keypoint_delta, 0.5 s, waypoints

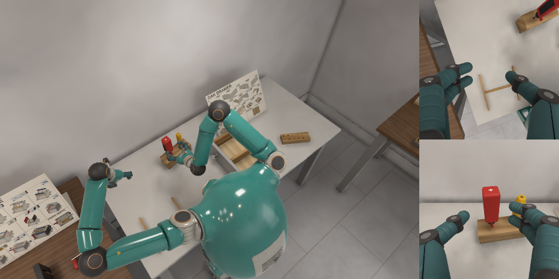R -206 1163 810, -58 37 73, 77 -4 63, 60, tips 0 -39 145, 12 38 147, -12 38 146. L -413 1068 574, 2 93 36, 94 -14 32, 50, tips 0 34 145, 12 -33 147, -12 -33 147. Base. Camera 1403, -1 80 60, 100 2 0

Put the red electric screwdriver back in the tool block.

R505483494496500497503500502t500500500i500500500m500500500 L500500500504500502496501499t500500500i500500500m500499500
